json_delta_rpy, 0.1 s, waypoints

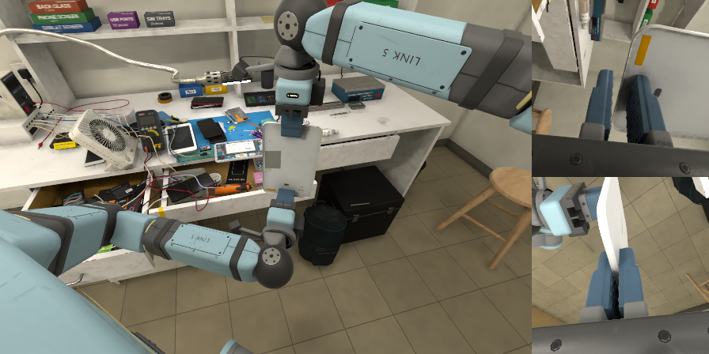R 502 206 308, -1 0 -100, 94 35 -1, 4. L 490 201 127, 94 34 0, 0 0 100, 16. Camera 138 43 555, 62 38 -69, 52 -86 0

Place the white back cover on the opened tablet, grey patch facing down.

{"right": {"position": {"x": 0.4, "y": -0.1, "z": -3.8}, "rotation": {"roll": -0.2, "pitch": 0.4, "yaw": 7.0}, "grip": 0.00}, "left": {"position": {"x": -62.3, "y": -19.9, "z": 6.1}, "rotation": {"roll": -5.9, "pitch": -1.8, "yaw": -0.5}, "grip": 0.38}}
